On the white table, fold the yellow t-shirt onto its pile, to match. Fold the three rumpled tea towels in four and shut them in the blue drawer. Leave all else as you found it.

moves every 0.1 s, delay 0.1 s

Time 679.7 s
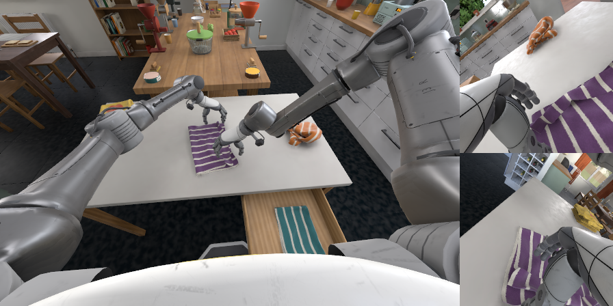C553 R496641351500600500400500497080t511503634i525599636m506599635r488600631e583532336 L478643408501600499403501475073t511494634i525405635m507404635r489404632e420580324

R489508498500486500500 L500503498
R491507498500488500500 L500503498
R493505498500491500500
R495503499500493500500 L500500498
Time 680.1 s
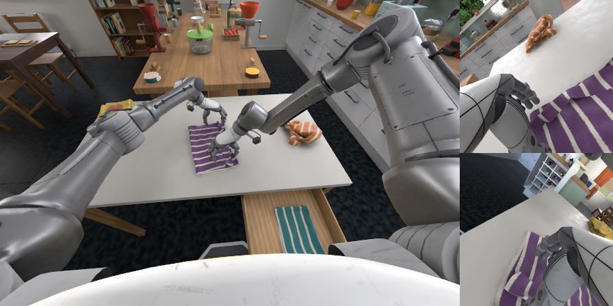C553 R492644351500600500402500479080t511503634i525599636m506599635r488600631e576535338 L478645408501600499403501475073t511494634i525405635m507404635r489404632e420580324

R497501499
hold
hold
hold
R500502499 L500501499
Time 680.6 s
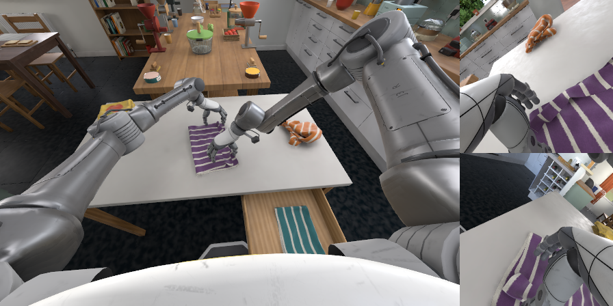C553 R492645351500600500403500476080t511503634i525599636m506599635r488600631e575535338 L478645408501600499403501475073t511494634i525405635m507404635r489404632e420581324

R500505499500499500500 L500504499501500501500
R501508498 L500507498
R501510498 L499509497
R501510499 L499509498
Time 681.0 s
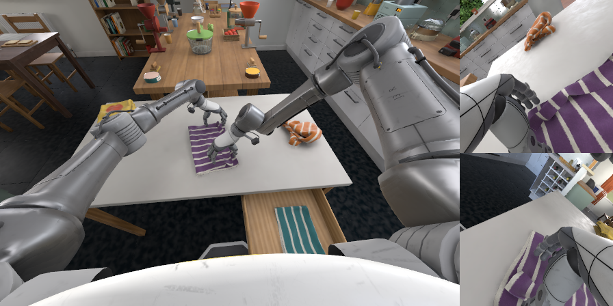C553 R492647351500600500403500475080t511503634i525599636m506599635r488600631e575537338 L478647408500600500403500475073t511494634i525405635m507404635r489404632e421581324

R501508499 L499508498
R500506499 L500506498
R500504499501500501500 L500504497
R500502499
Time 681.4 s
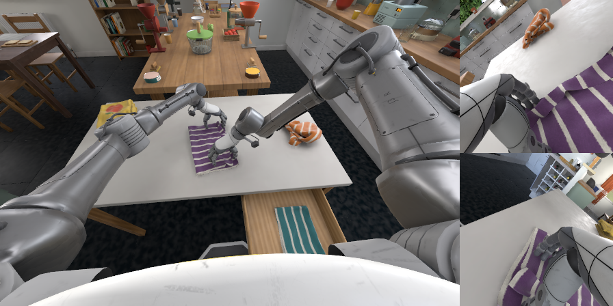C553 R492651351500600500403500475080t511503634i525599636m506599635r488600631e575541339 L478651408500600500403500475073t511494634i525405635m507404635r489404632e423583324

hold
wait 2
L500499498
R500500498 L500500498
R500501498 L500500498
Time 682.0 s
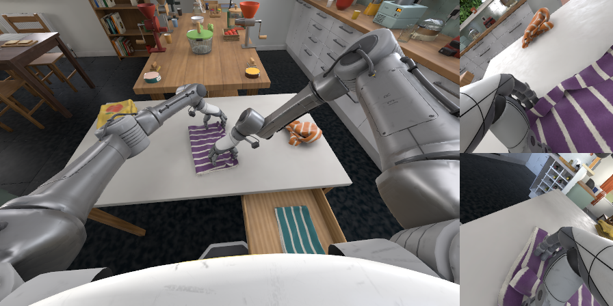C553 R492652351499600501403500475080t511503634i525599636m506599635r488600631e575542339 L477652408500600500403500475073t511494634i525405635m507404635r489404632e423584324

R500501499 L499500498t500502500i500497500m500498500r500498500
R499501499 L499500498t499503500i500496500m500496500r500496500
R498501499t500499500i500501500m500501500r500501500 L498500498t500502500i500498500m500498500r500498500
R497501499t500498500i500502500m500502500r500502500 L497499497t499504500i500497500m500496500r500496500
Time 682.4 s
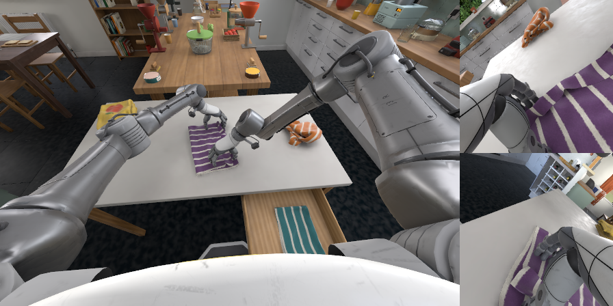C553 R492652351499600501403499475080t511503634i525599636m506599635r488600631e575542339 L477652408500600500403500475078t511496634i525402635m507402635r489401632e423584324

R497501498t500499500i500501500m500502500r500501500 L497499497t500503500r500498500
Rt500497500i500504500m500505500r500503500 L497499497t499504500i500496500m500495500r500496500
R498501498t500499500i500502500m500504500r500501500 L498500498m500497500
R497501499t499496500i500505499m500507500r500504500 L498500498t499504500i500496500m500495500r500496500
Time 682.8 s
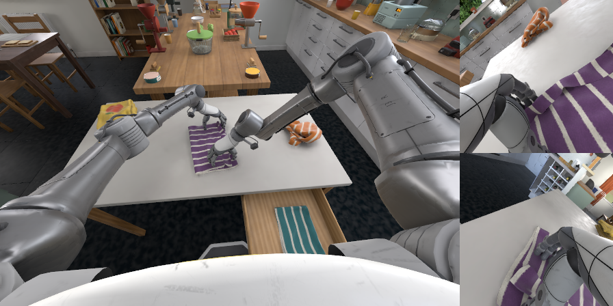C553 R491653351499600501403499475085t510500634i525602636m506601635r488602631e575543339 L476653408500600500403500475085t510500634i525398636m507398635r489398632e422584323

R497501499t500499500i500503499m500504500r500501500 L498500497t500502500
R498501498t499496500i500506499m500508500r500504500 L497500497t499504499i500496500m500494500r500496500
R498500498t500499500i500501500m500505500r500501500 L497500497t499504499m500494500
R498501498t499496500i500503500m500508500r500504500 L497500498t499506499i500497500m500493500r500496500
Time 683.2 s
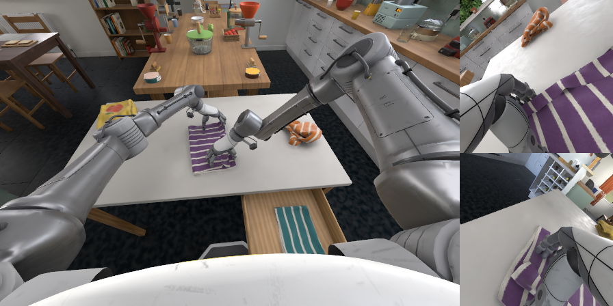C553 R490653350499600501403499475095t510496634i525607635m506607635r488606631e574543339 L475653407500600500403500475094t510504634i525393635m507393635r489393632e421584323

R497501499t500499500i500499501m500504501r500501500 L498500498t500502500i499499500r500499500
Rt499496500i500503501m500507501r500505500 L498500497t500503500i499497500m499494500r500497499
R498501499t500499500i500500501m500504501r500502500 L497500497t500501500i500498500
R498501498t499496500i500504500m500506500r500505500 Lt500503499i500497499m499494500r500496500
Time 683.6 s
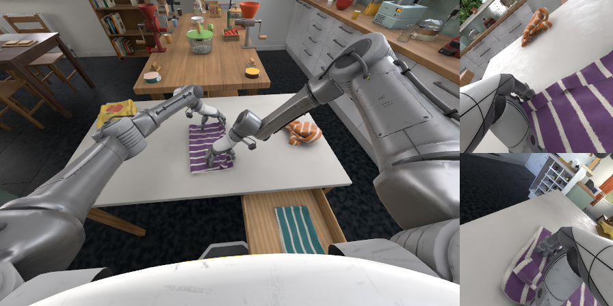C553 R489653350499600500403499475102t509493634i525610636m506612636r488610632e573544340 L474653407500600500403500475103t509508633i525389635m506387635r488390631e420585323

R498501498i500503499m500506500 L498500498r500497500
Ri500504498 L498500498t500502500
Rt500499500i500501500 Li500499500m500499500
R500502499m501501500
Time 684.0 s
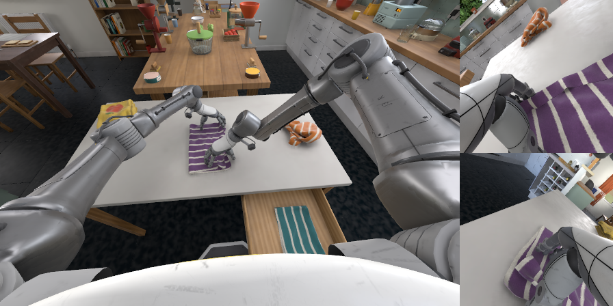C553 R488653350499600500403499475104t509490633i525611635m506616636r488613632e573544340 L473653407500600500403500476103t509511633i525388635m506383635r488387631e420585323

Rm501500499 Lm500501500
R500501499m501499499 Lm500502501
Lm500502501
Rt500503501i500497501m500496501r501499500 Lt500497501i500503501m500505501r500502500
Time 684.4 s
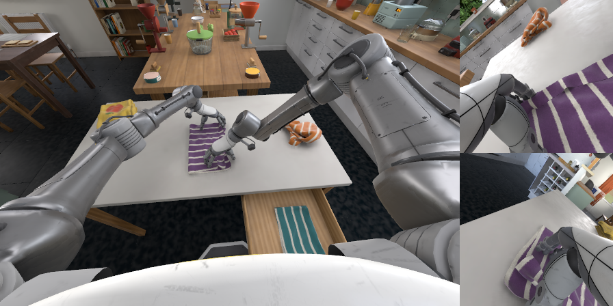C553 R488653350499600500403499475104t509490633i525613635m506616634r488613632e573544340 L474653407500600500403501475103t509510633i525388635m506384635r488387631e420585323

R500499499t500504501m500496501r501496500 L500499498500500501500t500494501m500504500r500505500
R500497499t500510502i500494502m500494501r500494500 L500499499500500502500t500488503i500507502m500506501r500506500
R500495499t500501500i500498500r500499500 L501499500500501503500t500482503i500509502m500507501
R500493500t500504501i500497501m500498500r500498500 L501498499499501503500t500482502i499510502m500507501
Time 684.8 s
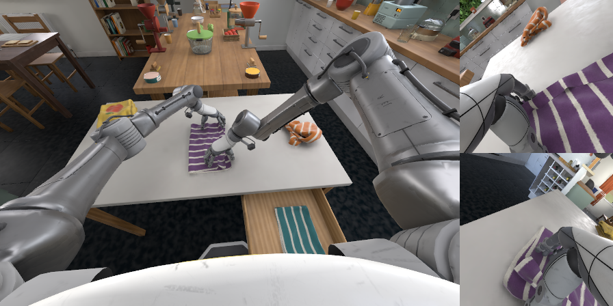C553 R488652350499600500403499475097t510497635i525609636m506611635r489608632e573543340 L474652407499600500403499476097t510503635i525392636m507387635r488392631e420585323

R499492500t499495499i500502499m500499500r500502500 L501499499499501503500t499488501r500501500
R498493499t500499500i500505499m500499500r500499500 L501499500499501503500t499492500i500506501m500504500r500502500
R498495498t500501499i500501499m500495500r500496500 L502500499500501503500t498494499i500506500m500504500r500503500
R497497499499501500500i500497499r500496500 L503500499t498494499i500506500
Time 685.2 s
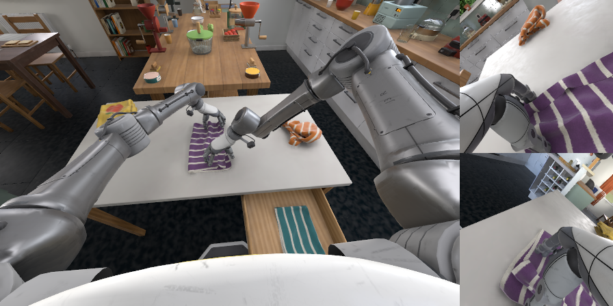C553 R488649350499600501403500475097t509495634i525609636m506609635r489607632e572540340 L475652408496600500403496478072t512486637i524400638m507395636r489395631e424583324

R496498498499503500500i500497499m500495500r500496500 L502500499t498495499i500506500m500503500r500502500
R494498498500504500500t501503500i500497500m500495500r500496500 L503501499t498495498i500507500m500504500r500504500
R493498497500504501500t501504500i500496500 L504501499t498495498i500507499m499504500r500505500
R492498497500504501500t500505501i500497501m500499500 L504501499t499494498i500509499m499506500r500506500
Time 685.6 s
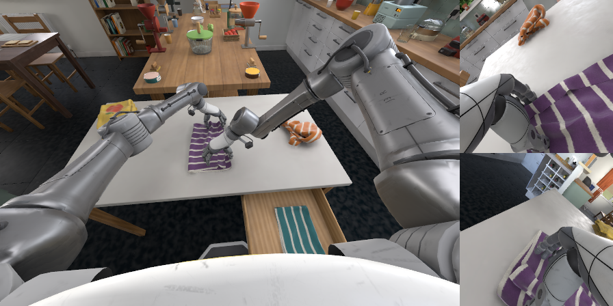C553 R485649349499600500402499480087t510499634i525603636m506602635r489602632e571540340 L476652408496600500403496478061t514480635i524405637m507400635r489399631e426582325

R492499498500504500500t500500499i501500500m500499500 L504501499t499494497i500512498m500511499r500507500
R492499498500503500500t500499500i500501500 L504501499t499498499i500509499r500509500
R494499497500503501500t500507500i500496500m500497500 L503500498t499500499i500507499m500508500r500510500
R496499497500504501500t500501500i500501500m500499500 L502500498t499502500i500504500m500505500r500511500
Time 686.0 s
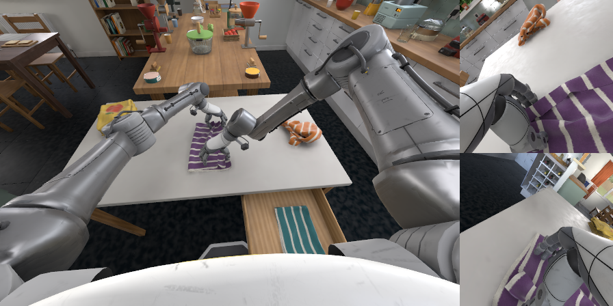C553 R482649349498600500401498485084t511501634i525602636m506601635r489602632e570541340 L478652409495600500403495478047t514476633i525415635m507411635r489410631e428582325

L501500498500500500500t499502500r500510500
R499501499500501500500i500500499 L499500498500500499500m500502500r500507500
R499503500 L498501497501500497500t499501500r500504500
R499505500 L498501497501500496500t499501500
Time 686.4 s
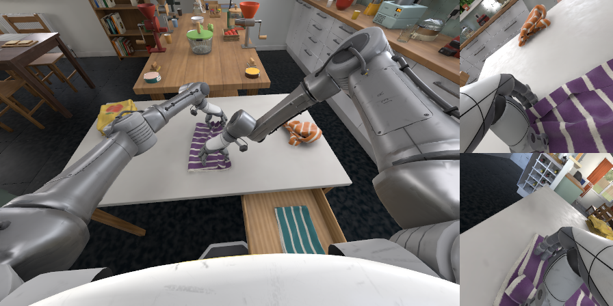C553 R482649348498600499401498488083t511502634i525601635m506600635r489602632e570542340 L478652409497600500402498478046t514478633i525417635m507414635r489420631e428583325

R499506499 L498501497501500497500r500501500
R500506499 L499502498501500497500t500501500
R501505499
R500503499 L499502497500500498500t500502501
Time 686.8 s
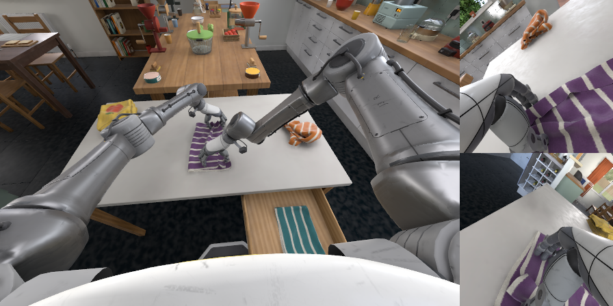C553 R482652349498600499401498488083t511501634i525600635m506600635r489602632e570544340 L478653409502600501402502478046t514479633i525417635m507414635r489420631e427584325

hold
R500500500
Lm500501500r500501500
hold
L500503498
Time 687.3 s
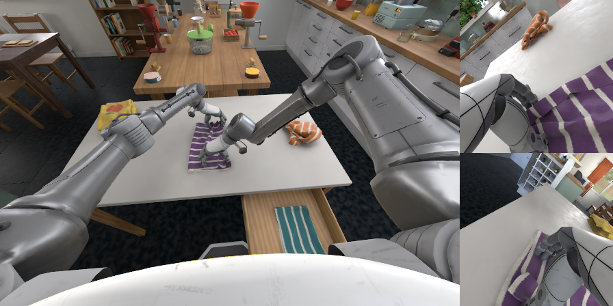C553 R482652349498600499401498488083t511501634i525600635m506600635r489602632e570545340 L478652409502600501402502478046t514478634i525418635m507414635r489421631e426584325

hold
R500500499 Lt500501500
R500502499 L499502498
R500503499
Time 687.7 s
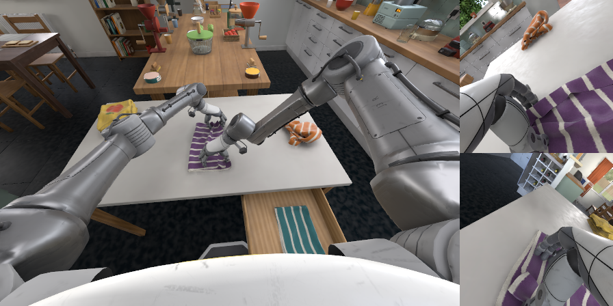C553 R482652349498600499401498488083t511501634i525600635m506600635r489602632e570545340 L478652409502600501402502478046t514479634i525418635m507415635r489421631e427584325

R500504499
hold
Rm500501500
hold
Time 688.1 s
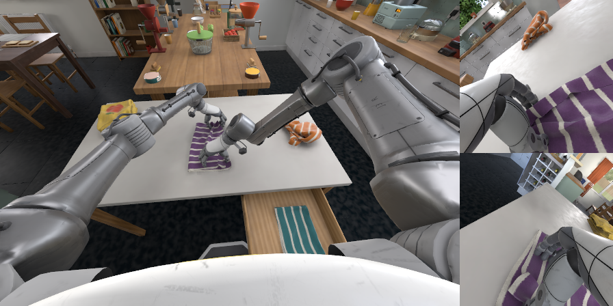C553 R481653349498600500401498488083t510501634i525600635m506600635r489602632e570545341 L478653409502600501402502478046t514479633i525418635m507415635r489421631e427584325

Rt500501500
R500503500
Rm501501501
Ri500501501
hold
Rm500502501
Rt500502501
